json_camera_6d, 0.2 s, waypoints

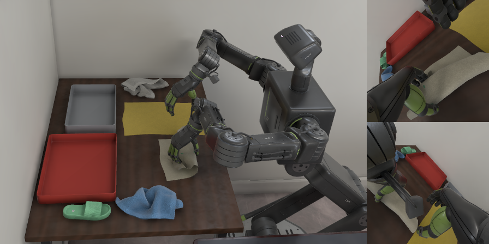R -4 -45 1802, -3 82 58, -94 18 -30, 70, tips 15 4 124, 21 89 125, 4 89 125, -13 90 122, -27 91 108. L 6 124 1757, 16 80 58, 98 -20 0, 58, tips 15 -4 124, 21 -78 126, 4 -77 125, -13 -70 122, -28 -72 109. Base. Camera 1935, 6 -83 -56
{"right": {"position": [-0.004, -0.045, 1.802], "rotation": [0.351, 0.548, -0.759, -0.936, 0.183, -0.300], "gripper": 0.070, "thumb": [0.015, 0.004, 0.124], "index": [0.021, 0.089, 0.125], "middle": [0.004, 0.089, 0.125], "ring": [-0.013, 0.090, 0.122], "little": [-0.027, 0.091, 0.108]}, "left": {"position": [0.006, 0.124, 1.757], "rotation": [-0.114, -0.566, 0.817, 0.980, -0.201, -0.002], "gripper": 0.058, "thumb": [0.015, -0.004, 0.124], "index": [0.021, -0.078, 0.126], "middle": [0.004, -0.077, 0.125], "ring": [-0.013, -0.070, 0.122], "little": [-0.028, -0.072, 0.109]}, "base": [0.000, 0.000, 0.000]}

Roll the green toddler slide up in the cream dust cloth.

{"right": {"position": [-0.001, -0.046, 1.801], "rotation": [0.359, 0.546, -0.757, -0.932, 0.168, -0.321], "gripper": 0.070, "thumb": [0.015, 0.004, 0.124], "index": [0.021, 0.089, 0.125], "middle": [0.004, 0.089, 0.125], "ring": [-0.012, 0.089, 0.122], "little": [-0.028, 0.091, 0.108]}, "left": {"position": [0.006, 0.122, 1.756], "rotation": [-0.114, -0.565, 0.817, 0.958, -0.282, -0.061], "gripper": 0.043, "thumb": [0.016, -0.019, 0.124], "index": [0.020, -0.068, 0.124], "middle": [0.004, -0.073, 0.124], "ring": [-0.012, -0.069, 0.121], "little": [-0.028, -0.072, 0.109]}, "base": [0.000, 0.000, 0.000]}
